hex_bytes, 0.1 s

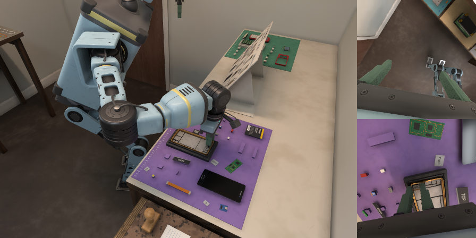R 119 653 594, 0 100 -1, -46 -1 -89, 17. L 6 480 1451, 0 100 0, 1 0 -100, 110. Base. Camera 689, 0 68 74, 100 0 0

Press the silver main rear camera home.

7F47CD800800800800D74800800800800800800000800800800
